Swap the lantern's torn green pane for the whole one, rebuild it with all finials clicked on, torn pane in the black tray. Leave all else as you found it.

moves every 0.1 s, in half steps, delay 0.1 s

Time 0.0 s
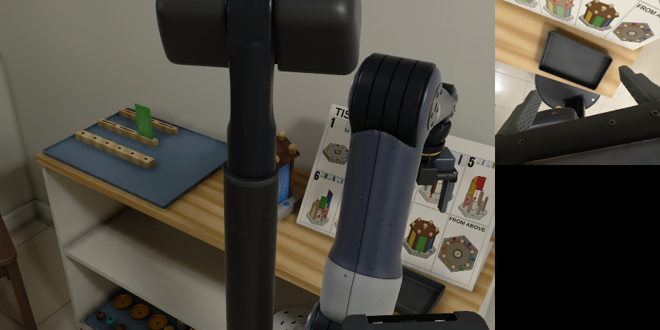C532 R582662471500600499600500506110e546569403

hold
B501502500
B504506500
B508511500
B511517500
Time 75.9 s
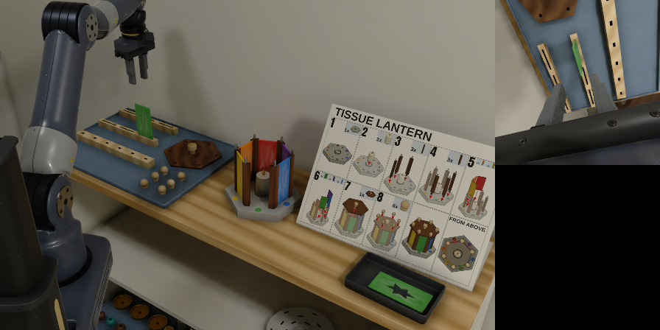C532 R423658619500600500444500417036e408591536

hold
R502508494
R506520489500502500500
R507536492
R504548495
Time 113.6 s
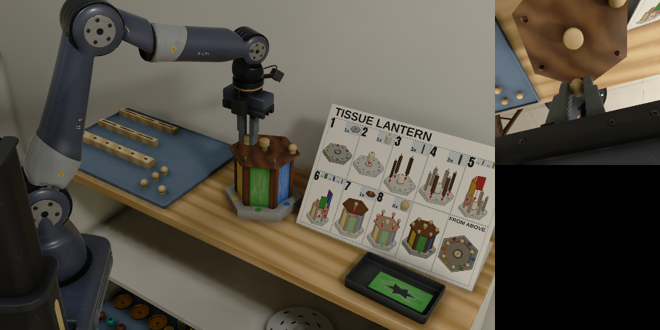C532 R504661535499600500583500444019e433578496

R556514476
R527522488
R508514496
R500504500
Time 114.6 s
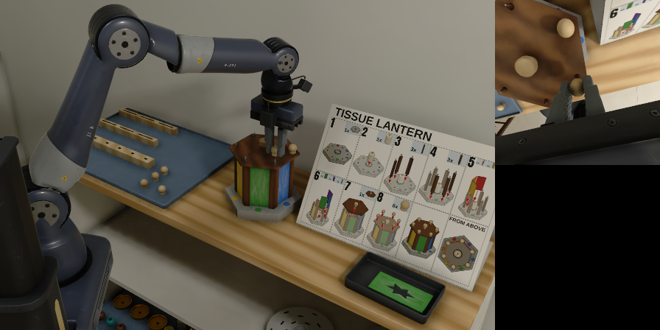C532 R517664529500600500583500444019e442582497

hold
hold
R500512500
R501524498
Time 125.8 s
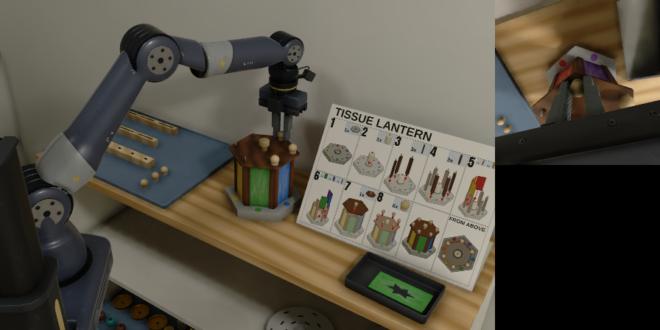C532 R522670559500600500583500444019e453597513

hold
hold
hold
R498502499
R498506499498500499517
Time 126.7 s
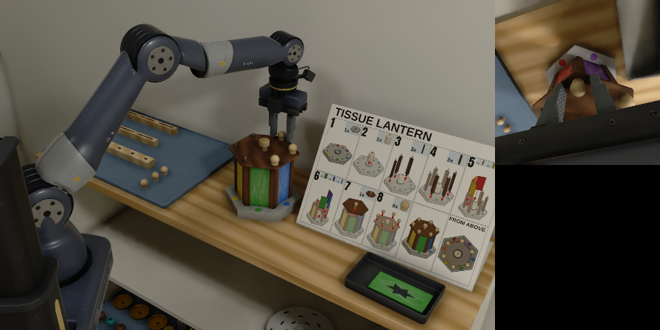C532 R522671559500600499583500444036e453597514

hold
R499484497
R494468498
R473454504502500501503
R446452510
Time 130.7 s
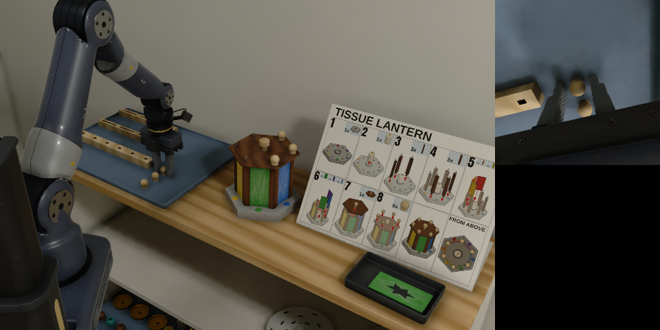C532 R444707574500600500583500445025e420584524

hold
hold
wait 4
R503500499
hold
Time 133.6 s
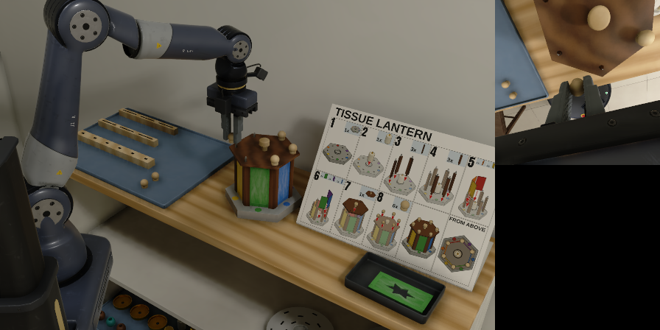C532 R494661537499600500583501444019e426575495

R520522485
R506516496
hold
hold
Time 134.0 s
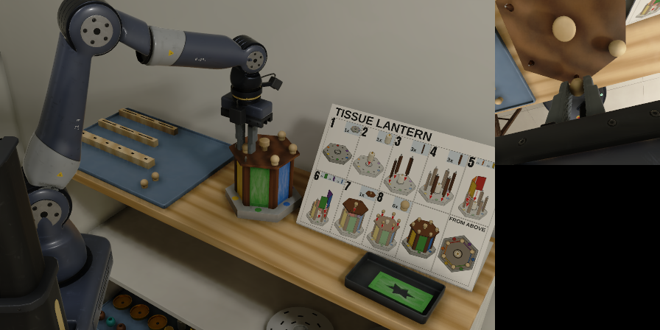C532 R500664532500600500583500444019e431576495

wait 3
R497498501
hold
hold
R498500499
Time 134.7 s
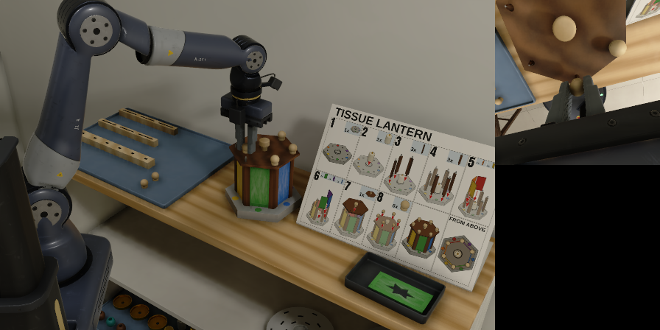C532 R500664532500600500583500444019e431576495

hold
R498502499
R498510499
R496520499
R498524499501500498500
R498524499
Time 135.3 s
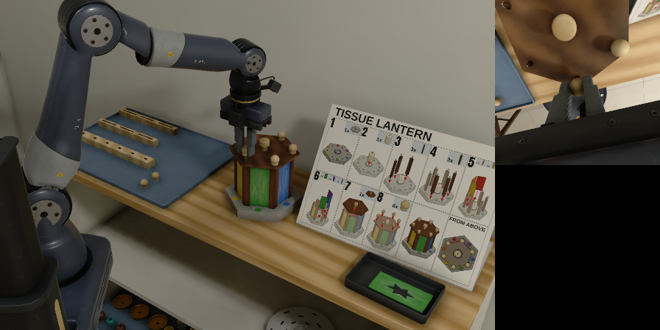C532 R499667532500600500583500444019e431576495

R500522500
R500518500
R498516499
R498518499
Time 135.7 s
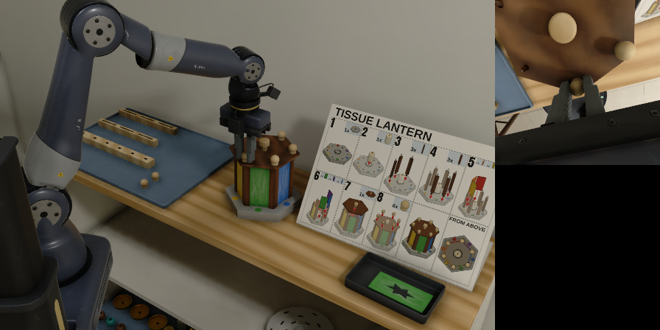C532 R500670532501600500583500444019e432577495

R498512499
R498504499
R498498499
R498492499
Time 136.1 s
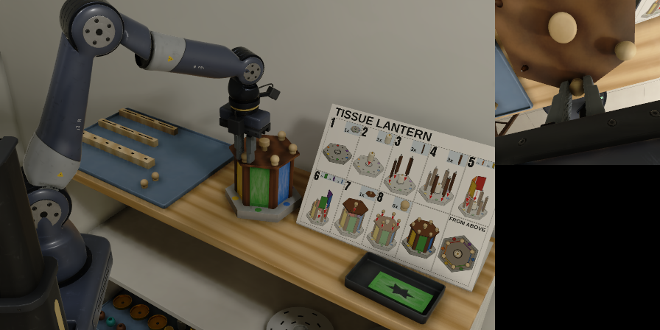C532 R499671532501600500583500444019e432577495

R500490500
hold
hold
hold
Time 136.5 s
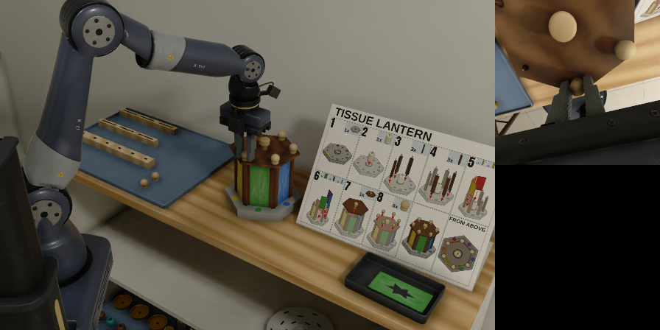C532 R500669532500600500583500444019e432577495

R498504499
R498508499500500500517
R498506499
hold
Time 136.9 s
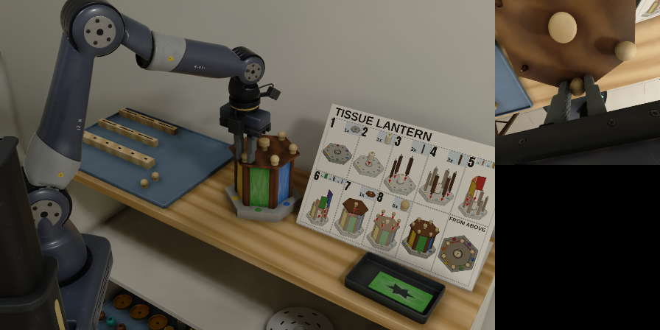C532 R499671532500600500583500444030e432577496

R500500500
hold
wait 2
R498484499
R495468503500500500503
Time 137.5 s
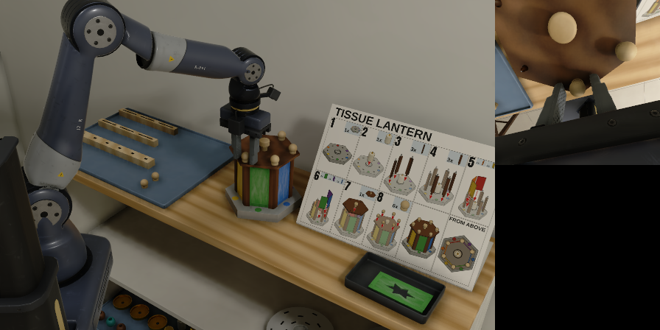C532 R500671532500600500583500444036e432577496

R475456513
R449454528
R424470540
R411494549
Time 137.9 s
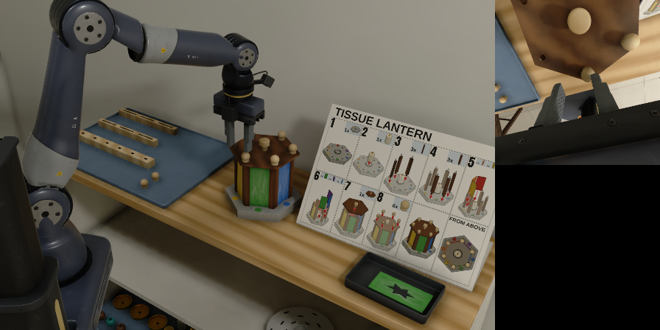C532 R492662537501600500583499444039e423574494

R405516551
R408534550
R416550546
R423560542
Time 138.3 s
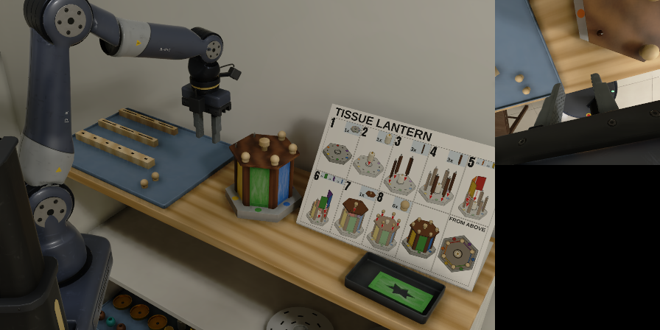C532 R472667547501600499583499444039e416572495

R426568541
R426568541
R424570540501498503500
R428568540
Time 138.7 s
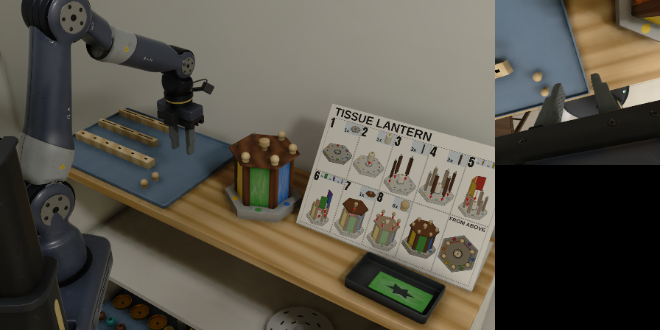C532 R456681557501600499583499444039e415574502

R428568540
R433560537
R449546528
R470528515
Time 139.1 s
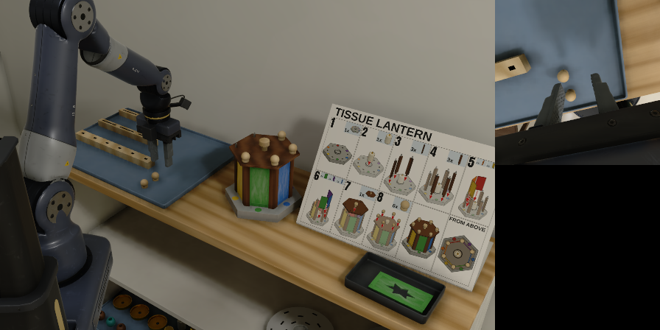C532 R441695565500600499583499445039e415577512

R485512506
hold
R500500500
hold
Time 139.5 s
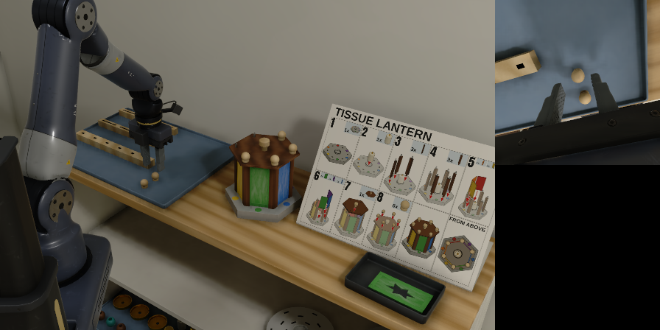C532 R438698566500600500583500444039e414578514

hold
hold
R503498499
hold
hold
R501500498
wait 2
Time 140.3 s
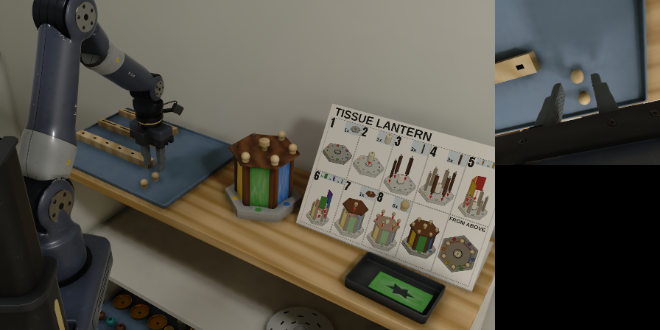C532 R439698566500600500583500445039e415578514

R500516500
R500534500
R499542497500502500500
R499538497
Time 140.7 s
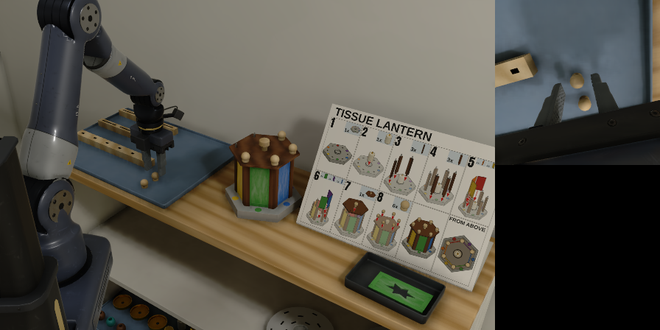C532 R439704566500600500583500444039e416580517

R500522500
R500508500
hold
R501498498500500500461
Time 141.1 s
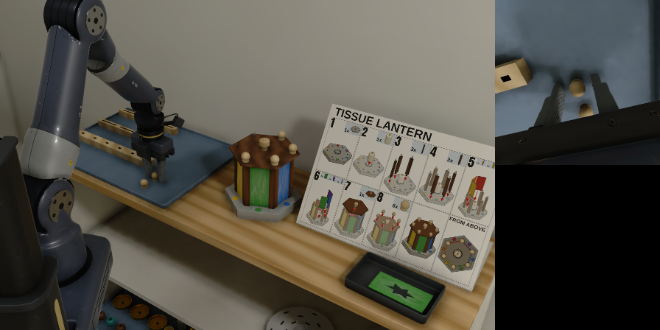C532 R439707566500600500583500444039e417581520

hold
hold
hold
hold
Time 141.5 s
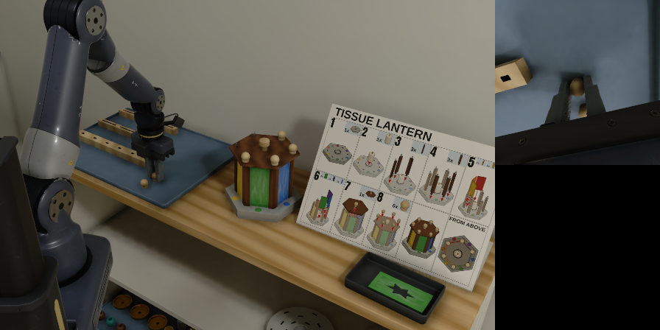C532 R439707566500600500583500444019e417581519

hold
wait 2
R501484498
R504466499
R523444499
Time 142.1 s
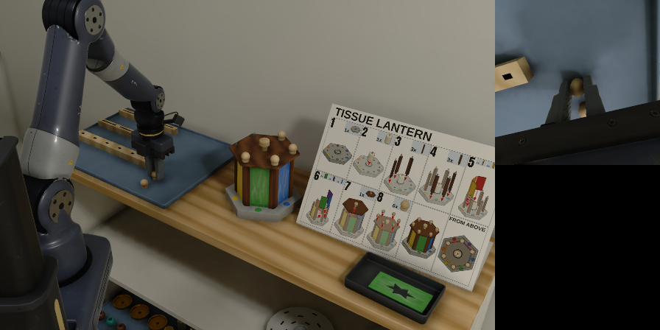C532 R439703566500600500583500444019e416580517

R546428496
R565422494
R576424493
R582426495
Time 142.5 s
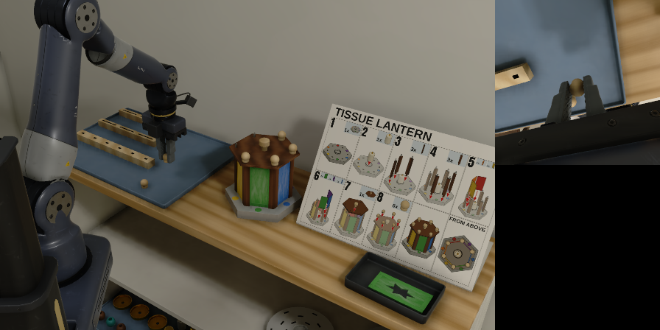C532 R452687565500600500583500444019e417576509

R583428496
R582428495
R582428493
R584432494
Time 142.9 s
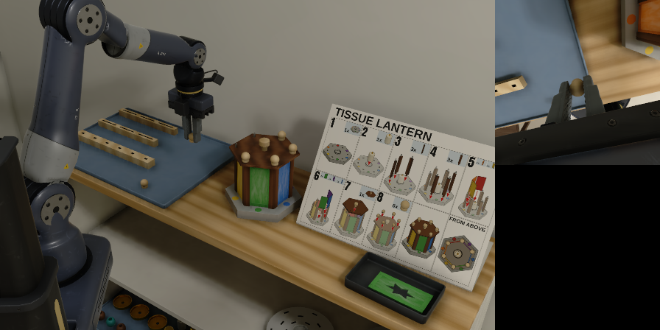C532 R468673564499600500583500444019e420576506

R586440494
R594454495
R601470495
R603486494
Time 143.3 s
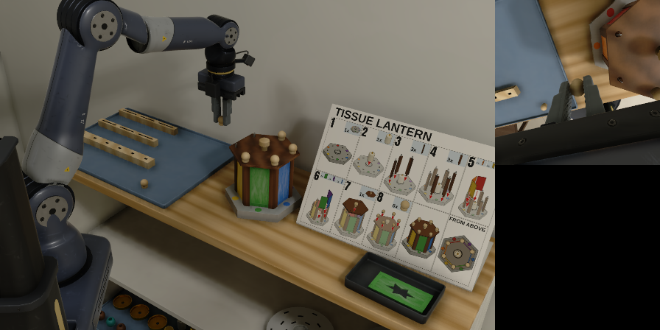C532 R490661563499600500583501444019e431580508

R595498493
R563514495
R530522497
R509516499
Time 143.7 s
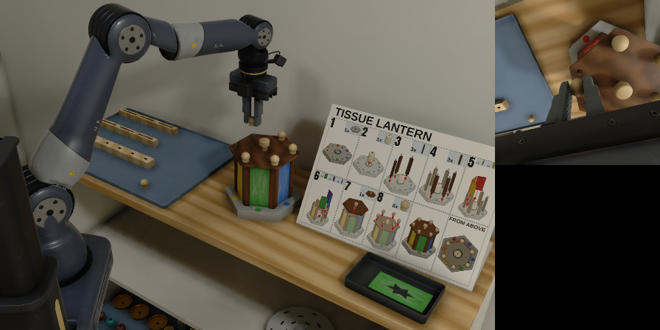C532 R504663562499600500583501444019e440586511

hold
hold
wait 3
R496498501
hold
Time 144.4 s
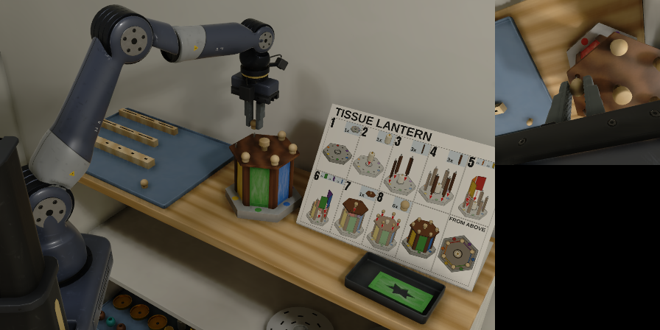C532 R505664562500600500583500444019e441587511

hold
hold
R501504498
R503510497
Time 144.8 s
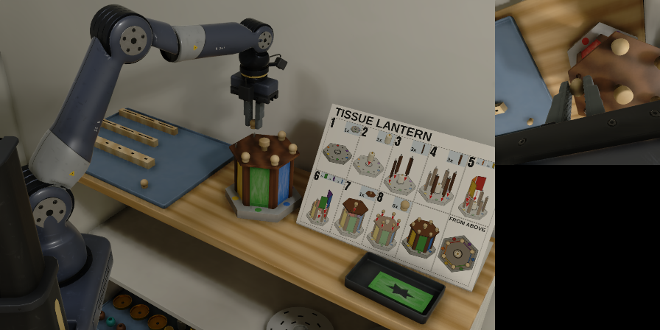C532 R505664562500600500583500444019e441587511

R503514497
R501516498
R498518499
R498520499
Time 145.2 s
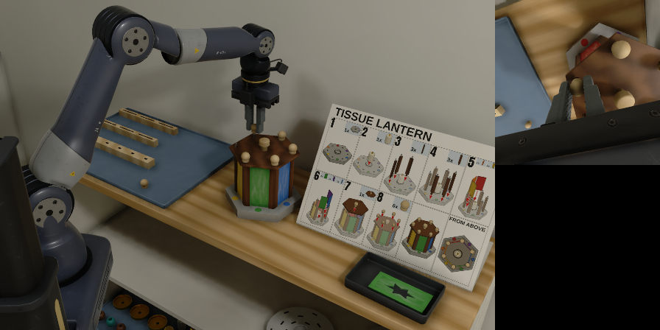C532 R505668562500600500583500444019e442587512

R498520499
R498518499
R498516499
R498518499
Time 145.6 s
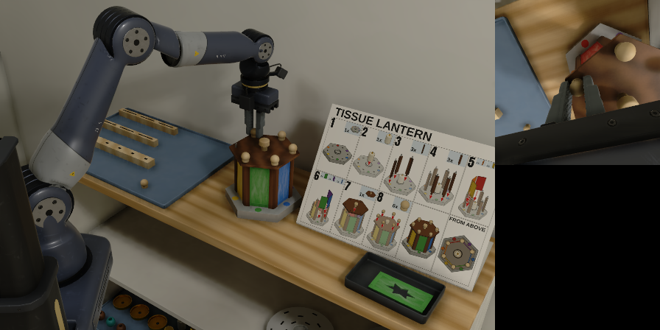C532 R505670562500600500583500444019e442588512

R499512497
R499504497
R499496497
R498490499
hold
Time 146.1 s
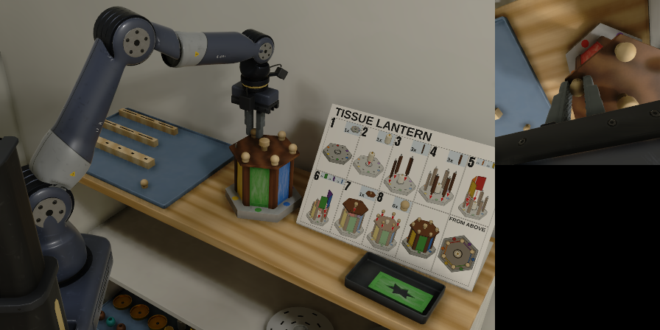C532 R505670562500600500583500444019e442588512

hold
hold
R499502497
R499508497500498500517
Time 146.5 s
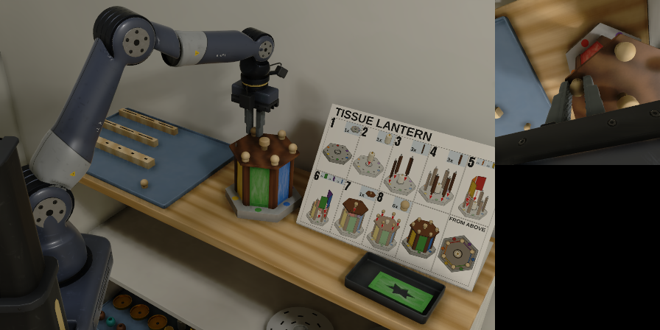C532 R505670562500600500583500444019e442588512

hold
hold
hold
hold
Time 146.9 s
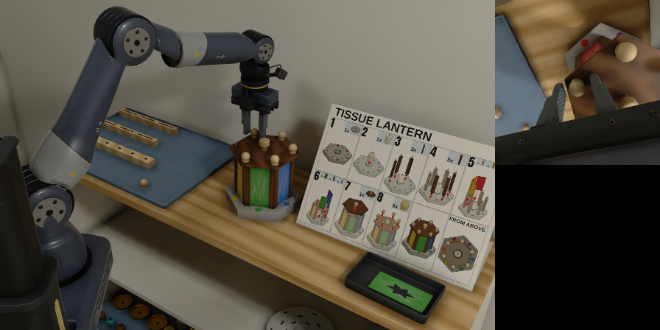C532 R505671562500600500583500445036e442588512

hold
R498484499
R494466500
R469454498501500498503
R441456495
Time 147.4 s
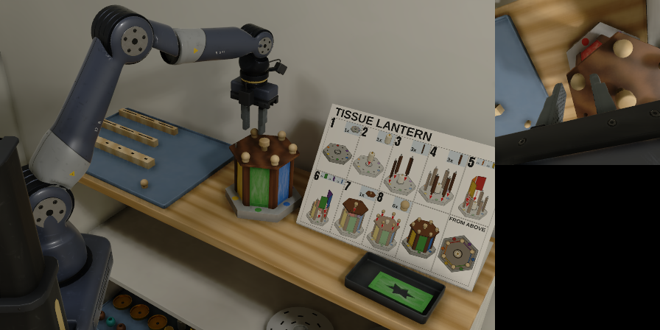C532 R503665562500600500583500445039e439585510

R412472492
R395496493
R392520494
R397536494499502502500
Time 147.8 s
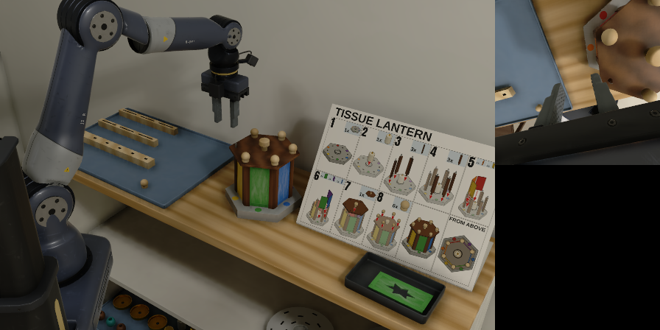C532 R485662561501600500583499445039e428578506

R401550493
R408560493
R411566494
R411566494
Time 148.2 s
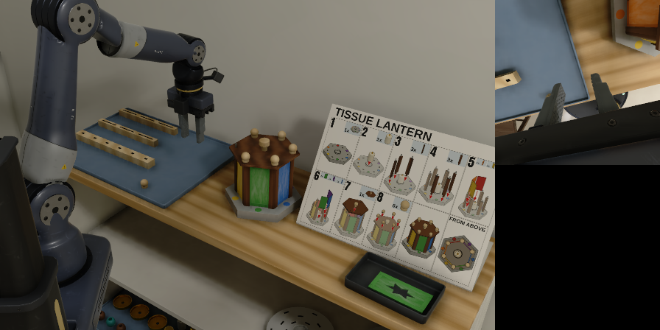C532 R461676560500600500583499444039e417574502

R413566495
R411566494
R415564496
R422560495
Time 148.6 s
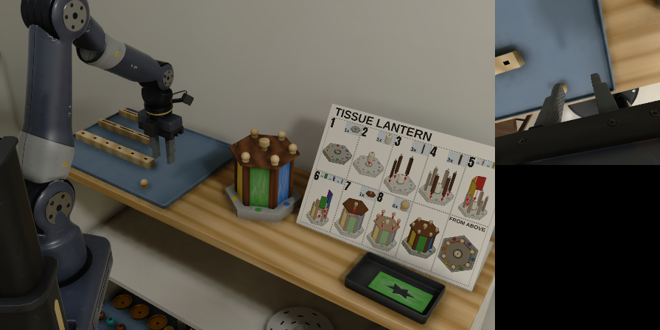C532 R442691559501600499583499444039e413574505

R441546495501498503500
R461528496
R482512498
hold
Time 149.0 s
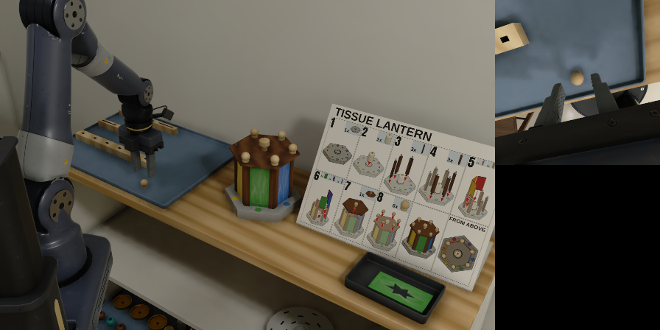C532 R433698558500600500583500445039e411575508

hold
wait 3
R503500499
hold
hold
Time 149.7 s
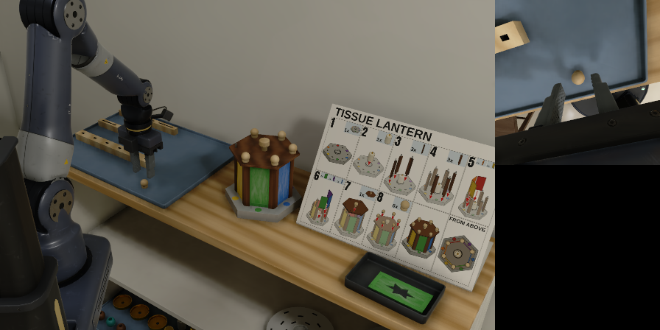C532 R433698558500600500583500444039e411575508

hold
R500516500
R501534498
R499542497500502500500
R499538497
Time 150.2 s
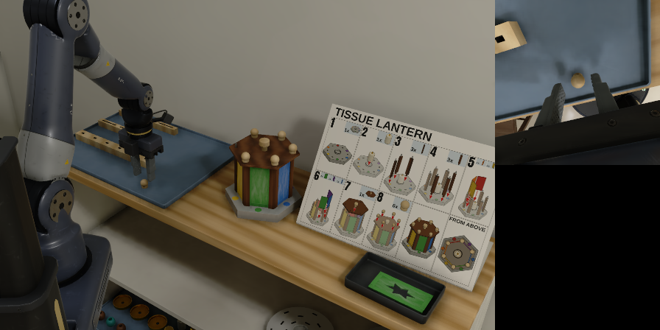C532 R433703558500600500583500444039e413577512

R499522497
hold
R501500498
R501500498500500500461
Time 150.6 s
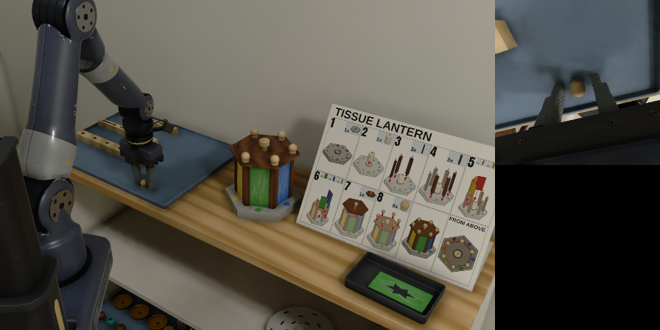C532 R433707557500600500583500444039e414578514

hold
hold
hold
hold
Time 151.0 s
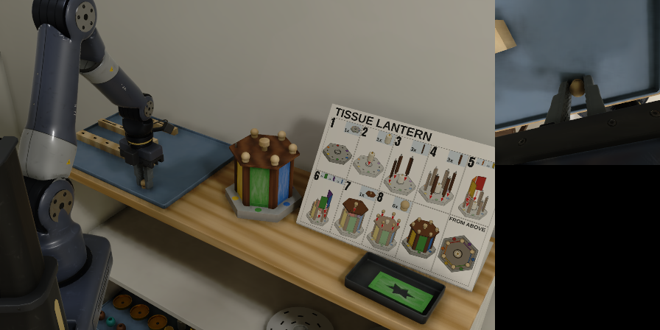C532 R433707557500600500583500444019e414578514

hold
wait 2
R500486500
R504468499
R520446496
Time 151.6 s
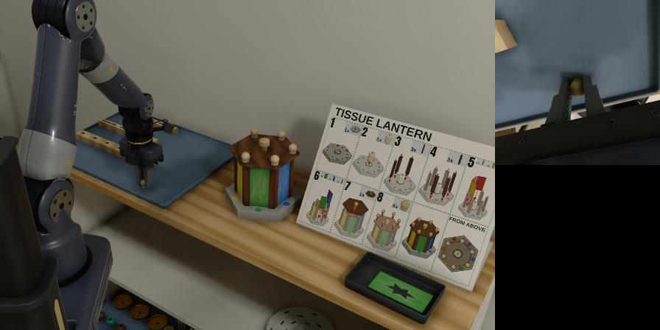C532 R433705557500600500583500444019e413577512

R540430492
R560428490
R573430490
R580432488
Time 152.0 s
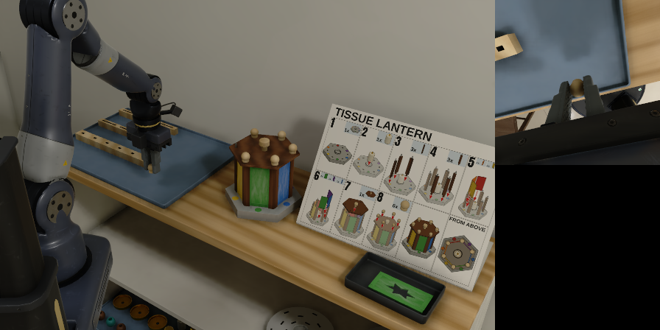C532 R441692556499600500583501444019e413574504

R580434488499500497500
R580432488
R580432488
R578434487
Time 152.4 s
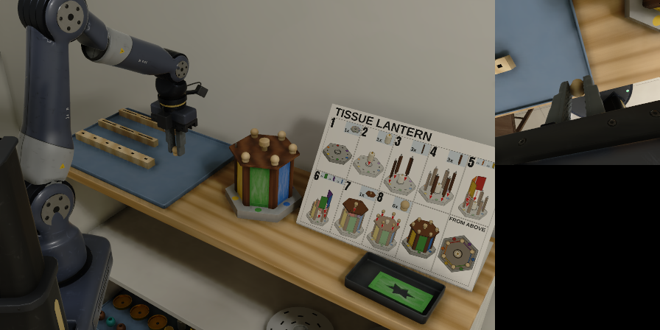C532 R458677554500600500583500444019e415572498

R580436488
R584446487
R590458487
R592476488
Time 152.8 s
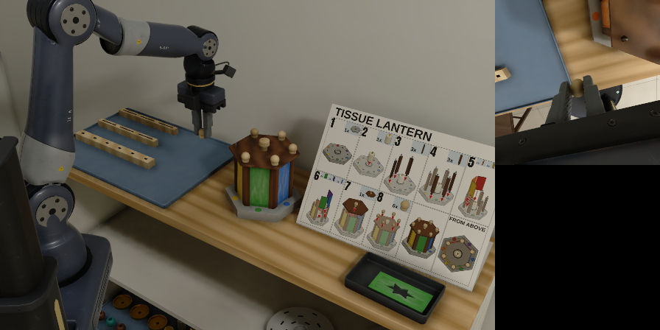C532 R478663551500600500583500444019e422574498

R586496488
R557514491
R527520496
R507514498
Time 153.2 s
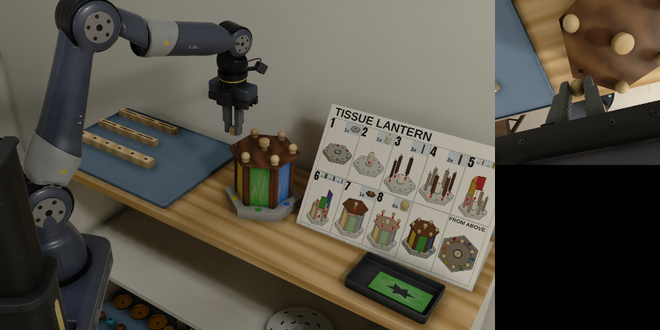C532 R493662549499600500583501444019e429577501

hold
hold
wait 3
R497500501
hold
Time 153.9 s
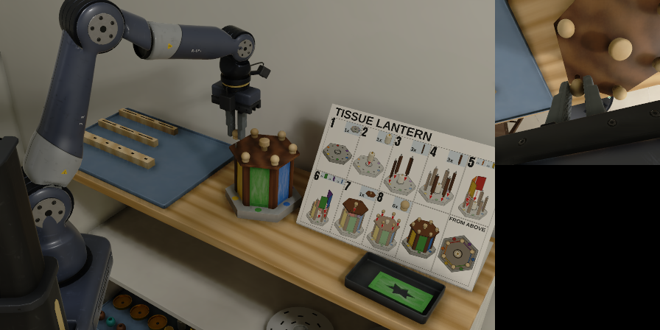C532 R494664549500600500583500444019e430578501

hold
hold
R499512497
R499522496
